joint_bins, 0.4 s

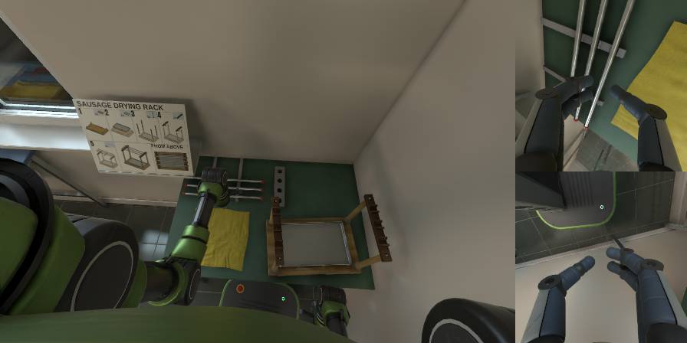R joints 0 -30 78 0 -84 0, 105 -220 750, 7 0 -100, 100 0 7, 16, tips 0 -18 145, 12 16 146, -12 16 146. L joints 3 -2 86 6 -96 17, 479 243 898, 44 12 -89, -83 -32 -45, 24, tips 0 21 146, 12 -20 147, -12 -19 146. Torso joints 836. Base. Camera 97 14 1825, 49 10 -86, 20 -98 0

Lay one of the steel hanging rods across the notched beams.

128 128 128 128 128 128 32 128 128 128 128 128 128 128 128 128 137 139 100 115 147 92 49 128 128 128 128 128 128 128 128 128 128 128 128 128
